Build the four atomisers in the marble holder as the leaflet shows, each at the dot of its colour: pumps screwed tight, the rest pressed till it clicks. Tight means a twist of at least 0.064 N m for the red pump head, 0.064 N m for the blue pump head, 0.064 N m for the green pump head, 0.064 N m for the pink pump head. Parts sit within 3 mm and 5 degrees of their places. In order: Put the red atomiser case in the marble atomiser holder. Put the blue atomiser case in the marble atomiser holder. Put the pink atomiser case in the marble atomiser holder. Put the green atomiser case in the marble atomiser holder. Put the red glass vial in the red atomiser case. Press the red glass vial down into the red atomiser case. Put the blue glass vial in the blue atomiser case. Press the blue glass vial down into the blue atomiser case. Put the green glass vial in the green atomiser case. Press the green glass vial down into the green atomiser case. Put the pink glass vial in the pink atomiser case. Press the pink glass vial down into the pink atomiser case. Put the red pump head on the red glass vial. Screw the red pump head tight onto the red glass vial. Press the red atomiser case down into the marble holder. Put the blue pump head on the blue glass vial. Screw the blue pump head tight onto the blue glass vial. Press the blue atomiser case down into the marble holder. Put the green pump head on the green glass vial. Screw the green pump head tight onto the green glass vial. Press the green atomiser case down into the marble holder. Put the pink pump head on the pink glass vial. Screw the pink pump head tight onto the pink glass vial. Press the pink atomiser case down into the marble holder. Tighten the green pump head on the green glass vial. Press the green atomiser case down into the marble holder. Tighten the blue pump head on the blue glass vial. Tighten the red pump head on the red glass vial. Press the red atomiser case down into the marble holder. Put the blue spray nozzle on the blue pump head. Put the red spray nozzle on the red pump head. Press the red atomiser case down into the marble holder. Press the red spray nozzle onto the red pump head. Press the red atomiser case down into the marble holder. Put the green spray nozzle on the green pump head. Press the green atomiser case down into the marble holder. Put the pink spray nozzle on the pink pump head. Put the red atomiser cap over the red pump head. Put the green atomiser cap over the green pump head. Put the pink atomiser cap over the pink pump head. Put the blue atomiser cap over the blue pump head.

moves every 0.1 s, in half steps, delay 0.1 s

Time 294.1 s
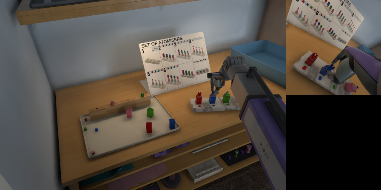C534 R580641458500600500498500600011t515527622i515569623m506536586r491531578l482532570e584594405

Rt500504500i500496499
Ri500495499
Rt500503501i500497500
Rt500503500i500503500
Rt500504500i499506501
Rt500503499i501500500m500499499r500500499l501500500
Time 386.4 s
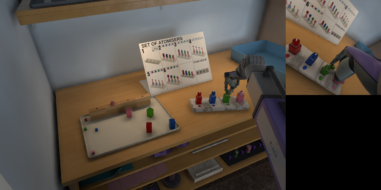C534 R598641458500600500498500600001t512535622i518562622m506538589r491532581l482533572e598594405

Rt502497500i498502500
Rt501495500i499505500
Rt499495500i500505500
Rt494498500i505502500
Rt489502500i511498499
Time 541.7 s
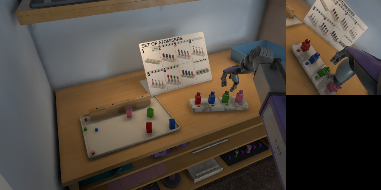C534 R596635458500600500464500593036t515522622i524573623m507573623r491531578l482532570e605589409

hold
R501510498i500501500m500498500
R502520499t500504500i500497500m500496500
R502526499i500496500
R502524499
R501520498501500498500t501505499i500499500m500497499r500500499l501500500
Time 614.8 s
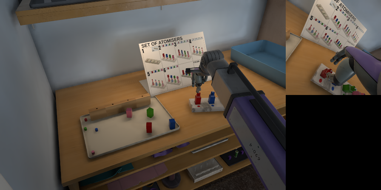C534 R555632455501600501499499600036t515522622i524573623m506573623r491531578l482532569e563586403

R381490465
R381494465
R381498465
R383498466498498501500
R383500466
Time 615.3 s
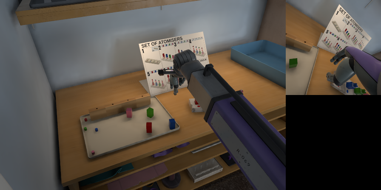C534 R527629447501600501499499600036t515522622i524573623m506573623r491531578l482532570e539584395

R383500466
R384500464
R382500463
R385500466
R385504466
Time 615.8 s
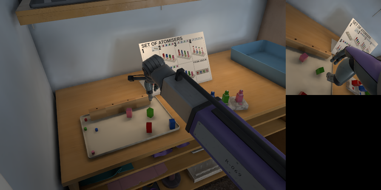C534 R498629438501600501498499600036t515522622i524573623m506573623r491531578l482532570e515584389

R383510466
R381516465
R385520466
R389526467
R389532465
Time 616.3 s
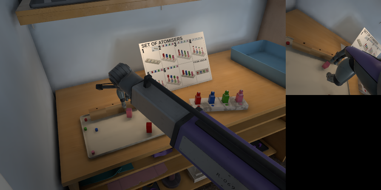C534 R469632430501600500498500600036t515522622i524573623m506573623r491531578l482532570e490586383

R393542467
R398550470499500502500
R406564472
R425570478
R455564485
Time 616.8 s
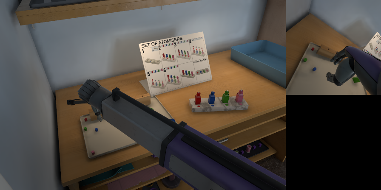C534 R443643422501600500498500600036t515522622i524573623m506573623r491531578l482532570e467596378

R481546492
R495526496
hold
hold
hold
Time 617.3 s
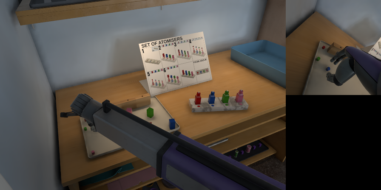C534 R437654420501600500498500600036t515522622i524573623m506573623r491531578l482532570e461605376

hold
hold
R504496501
R506496502
hold
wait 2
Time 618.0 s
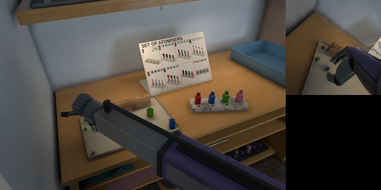C534 R437654420500600500498500600036t515522622i524573623m506573623r491531578l482532570e461604377

R502508499t500502500i500498500m500496500
R501518498499500502500t500504500i500495500m500494500
R501522498
R502520501t500504501i500495500m500495500
R502516501t500503501i500496500
R502512501t500504500
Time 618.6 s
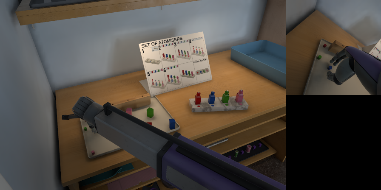C534 R437657420500600500498500600027t515526622i524568623m506568623r491531578l482532570e462608377

Rt500504499i500498500m500497499r500500499
Rt500502500i500499500m500500499
Ri500501500
Ri500501500m500501500
hold
Rt500504500i500496500m500498501
Rt500506500i500495500m500496501
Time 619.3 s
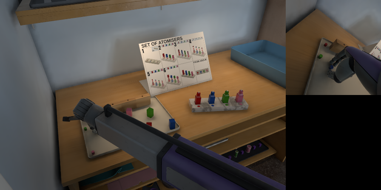C534 R437660420500600500498500600020t515530622i524565623m506565622r491531578l482532570e462609377

Ri500495499m500496500
Rt500505500i500496500m500494500
Rt500504500i500497500m500495500
Ri500499500
Rt500500499i500498499m500500499
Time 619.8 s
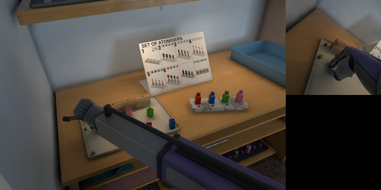C534 R437660420500600500498500600008t515536623i524559622m506559623r491531578l482532570e462609377

Rt501507497i499498499m500496498
Rt501513495i499495499m500493497r500499496l501499497
Rt502517493i499494498m499491496l502499496
Rt501513495i499494499m499492497r500499496
Rr500499496l502500496
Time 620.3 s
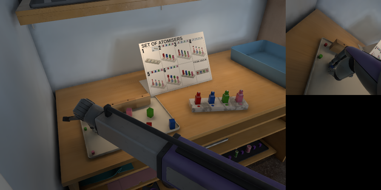C534 R437660420500600500498500600005t516539622i524558622m506558623r492530575l482531567e462609377

Rr500499496l501500496
Rt500511496r500499496
Rt500510496i499496499m500494497r500499496l501499496
R502496499t500507497i499497499m500495498r500499496l501500496
R502476499t500506498i499498500m500496498r500499496
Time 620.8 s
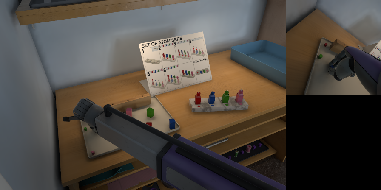C534 R437660420500600500498500600004t515539622i524557622m506558623r492529571l483531562e462609377

R506454500r500500496
R526426505i500499500
R549412512i500498500l500500501
R576414518t500508497r500501498
R593426523i499497499m500495498r500500497l500500501
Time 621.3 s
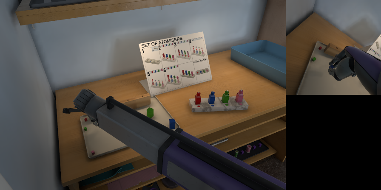C534 R441648421500600500498500600005t515538622i524558622m506558623r492529567l484531558e465599377

R605440525t500507497i499498499m500496498l501500500
R611450526t500508497i499497499m500495498r500500497
R613460527t500511496i499495499m500493497
R614466529t501517493i499492498m500490496
R617474528t501518492i499491497m500490495
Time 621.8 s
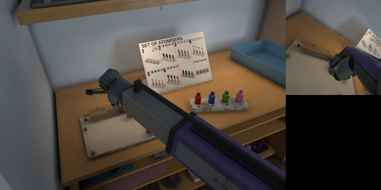C534 R463635426499600500498500600005t515538622i523558622m506558623r492529565l483531558e487588382

R619476529t501517493l500500499
R617482528t500514494i499494498m499492496
R619486529501502498500t500512495i499496499m499492497r499500498
R621490529t501516493i498494498m499490495l500500501
R619492529t502517493i498493498m499489495
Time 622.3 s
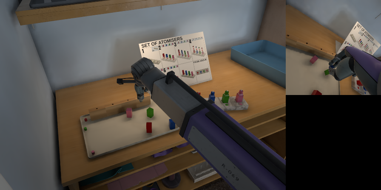C534 R493629435499600500498500600004t515539621i524557622m506558623r492529564l483531556e512584386

R619496529t501514494i498494498m499491496
R619498529t501513495i499495499
R619498529t501511496m500492497
R621498529
R619500527t501510496i499496499m500493497
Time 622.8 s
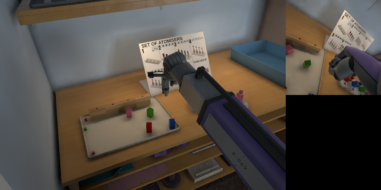C534 R519628441500600500498500600004t515539621i524557622m506558623r492529564l483531557e536583392

R621500527t501509497i499498499m499494497l501500500
R619498529t500507498i499499500m499495498
R619498529t500505498i499500500l501500502
R619500529m500496498r500501500l501500503
R619506529i500499500m500495498
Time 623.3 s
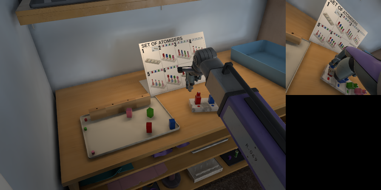C534 R547628449500600500498500600005t515538622i523557622m506558623r492529564l483531556e559583398

R613514527t500508497i500497499m500494497
R607520525t501511496i499495499m500493497r500500498l501500501
R582526518t501512496l501500500
R553528511t501514494i499495498m499491496
R524520505t501513495
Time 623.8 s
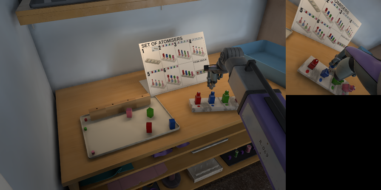C534 R576632456499600500498500600005t515538622i523557622m506558623r492529565l483531558e581586404

Rt501512496i499495499m499492497
Rt500509497i499496499m500493497l501500500
Rt501511496i499495499
hold
Rt500508497i500497499m500494497r499500498
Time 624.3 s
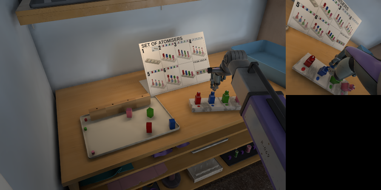C534 R579635457500600500499500600004t515538622i523557622m506558623r492529565l483531557e583589405

Rt500506498i500499500m500495498
R499500498t500505498m500496498l500500501
Rt500504498i499500500r500501500l500500503
Rt500504499r500501502l501500504
Rm500497499r500501503l501500505
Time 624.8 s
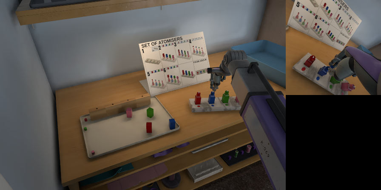C534 R579635457500600500499500600005t515537622i524557622m506558623r492529565l483531557e583589404

Rt500507498i500498500m500496498
Rt501508497m500495498r499500498l501500501
R498500499l501500499
Rt500506498r500500496
R498502501
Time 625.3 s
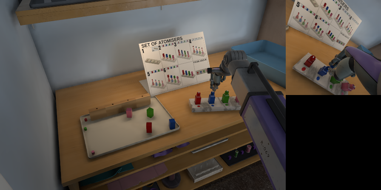C534 R579635457500600500499500600005t515538622i524557622m506558623r492530568l483530560e583589404

Rm500496498r500500498
Rt500505498i499499500r500500499l501501501
Rr499500500l501501502
hold
Rt500507497i500498499m499495498
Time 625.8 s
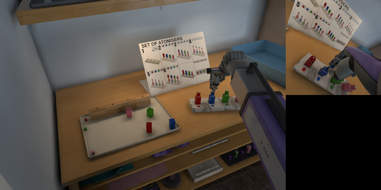C534 R579635457500600500499500600005t515537622i523557622m507558623r492530566l483531559e582589405

R501500498t500509497i500497499r500500497l501500500
R501504498t500510497m499494498l501500499
Rt501512496i499495499m500493497r500499496l500500498
R501504498m500492497
R501504498m500492496
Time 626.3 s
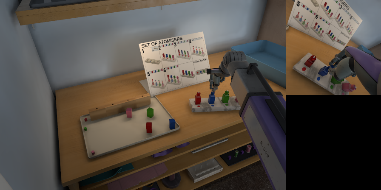C534 R579636457500600500499500600004t515539622i524558622m506558623r492530565l483531558e582590404

R500504500t500510496l501500500
R500504500t500508497i499497499m500494497
Rt500506498i499498500m500495498
R501504498t500506498i500499500m500496499l501500501
Rt500505498r500501500l501500502
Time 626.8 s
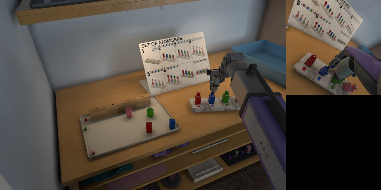C534 R579637457500600500499500600005t515538622i523557622m506557623r492529564l482531557e582591405

Ri500499500r500501501l501500503
R500500500m500496498
Rt500504499i499500500r499500502l501500503
Rm500497498l501500503
Rt500505499
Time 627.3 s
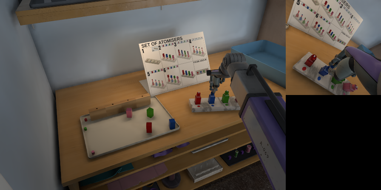C534 R579637457500600500499500600005t515537622i524557622m506558623r492530566l483531559e583591405

Rt500508498i500498500m500496499r500500499
R501502498t500509497i500497499m500495498r500500497l501501499
R501504498r500500496l501501498
R500506500
R498506499t500510496i499496499m499493497r500500497l501500499
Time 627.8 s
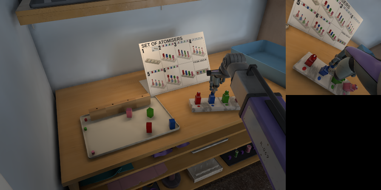C534 R579638457500600500499500600005t515538622i524557622m507558623r492529567l483531559e583591404

R498508499t501516493i498493498m499490496
R500508500t502519491i498492497m499489495
R500510500t502518492l501500500
R500510500t501516493i499494498m500491496r499500498
R500512500t501518493i499492498m499490496
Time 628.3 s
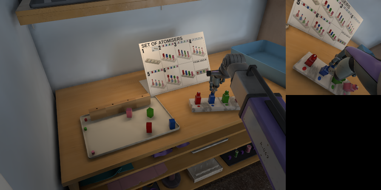C534 R579638457500600500499500600003t515539621i523557621m506557622r492529565l483531558e582592404

R500512500t501518492m499490495l501500500
R500514500
R500514500t501515493i498494498m500491496
R500514500t500512496i499497499m501494498
R500514500t500509497i499498500m501495499
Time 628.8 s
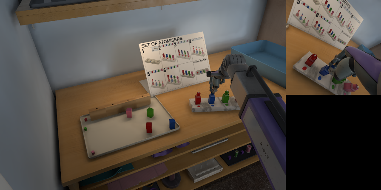C534 R579639457500600500499500600002t515539621i524555621m505556622r492529564l483531557e583592404

R500516500
R500500500t500509497m500495498
Rt501511496
Rm500495498
hold
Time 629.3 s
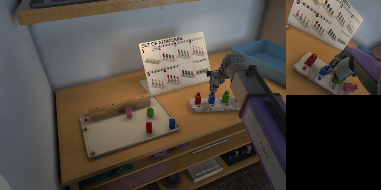C534 R579638457500600500499500600004t515538622i524556622m506557622r492529564l483531557e583592404

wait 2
R500500500t501510496i499498499
R501496498t501509497
Ri499498500m500496499
Rt500508498i499499500
Rt500506498m500496499r500500499l501500501
Ri500499500r499500500l501500502
R500498500t500505498m500496498r500500501l501500503
Rr500500502l501500503
Rt499505498m500497498r500500502l501501503
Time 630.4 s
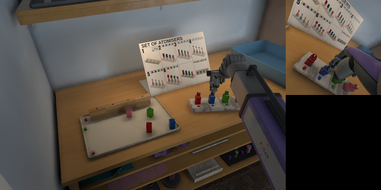C534 R579638457500600500499500600005t516538622i524558622m506557623r492529566l483530559e583592404

Rl501501503
Rr499500501
Rt500506498m500496499
R499496498t500507497r500500498l501500500
Ri499498499m500495498r500500497
Rl501500499
R500496500i499497499r500500497
Rt500512496i499495499m499493497l501500499
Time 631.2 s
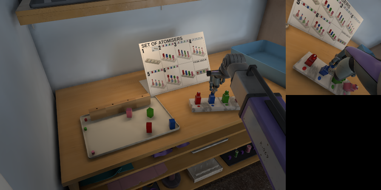C534 R579638457500600500499500600005t516538622i523558622m506558623r492529567l483531560e583592404

Rt501519492i499492498m499490495r500500497
Rt502520491i498491497m499489494l501500499
Rt501519492m500489495r499500497
Rt501515494i499494498m500491496l501500499
Rt500514494
Rt500513495i499495499m500493497r500500499l501500500
Rt500505499i499498500m500497499l500500501
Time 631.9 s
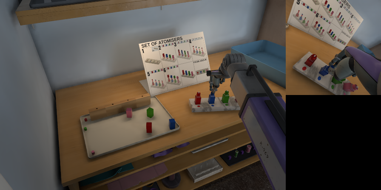C534 R579638457500600500499500600003t516538622i524557622m506557622r492529564l483531557e583591404

Rt500499500i499500500m500501500r500500501
Ri500501500
hold
Rt500500499i500502500m500501499
Rt500498500i500504500m500503500
Rt500491500i500513501m500508500r500500503l501500503
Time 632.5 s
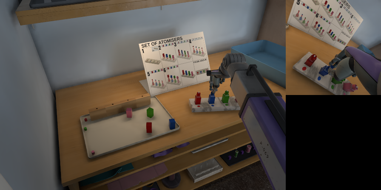C534 R579638457500600500499500600008t515536622i523559622m506559623r492529565l482531558e583591404

Rt500490500i500511500m500509500r500499505l500500506
Rt500493500r499502509l500500504
Ri500502500m501503500r499502507l500501508
Ri500499500
Rr500501504l500502507
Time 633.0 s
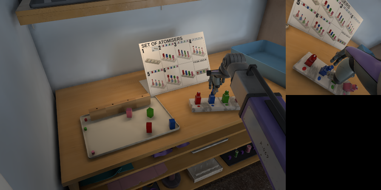C534 R579638457500600500499500600028t515527622i523571623m506568623r491530574l482531565e583591404

R501490498i500498500l500501502
R501480498l500501502
R501476498l500501502
R500478500
R500486500
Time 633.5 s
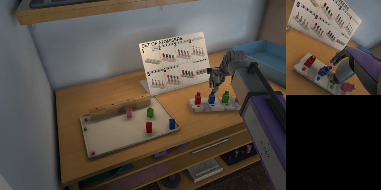C534 R579635457500600500499500600027t515527622i523568623m507569623r492531578l482532570e583589404

hold
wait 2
Rt500496501i500505501m499497499
Rt499485502i498517500m499488495
Rt500473501i497528498m499474479
Rt500469499i493528495m500474473
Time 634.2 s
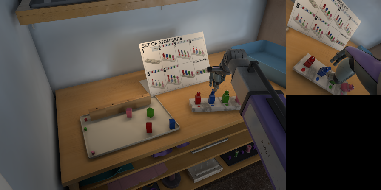C534 R579633457500600500499500600032t515522623i523574623m506565621r492531578l482533570e583588405

Rt500477498i494519496m501484474
Rm501492483
Ri498503499m501496491
Rm500497495
R496496499t500501500i499499501
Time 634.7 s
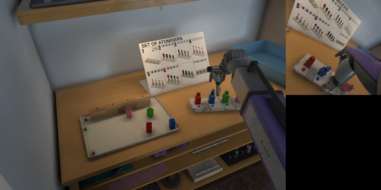C534 R579633457500600500499500600064t515491622i516603619m506537589r492531578l482533570e583588405

R484484497501498498500t501505500i500496501m500500499
R466472494502496499500t501508500i500493502
R434466491503494497500t500510500i500491503
R406470487503494497500t500511500
R385478487506492495500t500511500i500493502
